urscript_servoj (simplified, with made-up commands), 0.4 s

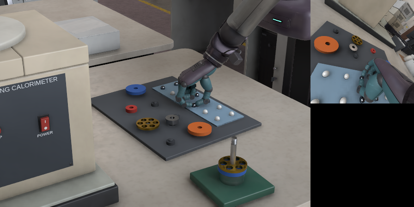R joints -54 77 -34 135 0 -47 67, 369 17 9, 0 0 -100, 96 -29 0, 2, tips 18 34 106, 19 58 108, 6 43 72, -10 40 64, -21 39 57. Torso joints 727. Base. Camera 1063 1104 631, -42 -80 -43, -88 47 -1
servoj([-0.9344, 1.3493, -0.5943, 2.3641, 0.0083, -0.8191, 1.1617])
rq_move(250)
set_thumb([0.018, 0.034, 0.106])
set_index([0.019, 0.058, 0.108])
set_middle([0.006, 0.043, 0.072])
set_ring([-0.010, 0.040, 0.064])
set_little([-0.021, 0.039, 0.057])
set_torso([0.727])
set_base([0.000, 0.000, 0.0000])

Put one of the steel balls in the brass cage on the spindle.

servoj([-0.9376, 1.3186, -0.6052, 2.3807, -0.0066, -0.8083, 1.1571])
rq_move(255)
set_thumb([0.019, 0.039, 0.103])
set_index([0.020, 0.051, 0.104])
set_middle([0.006, 0.043, 0.067])
set_ring([-0.010, 0.040, 0.059])
set_little([-0.020, 0.040, 0.055])
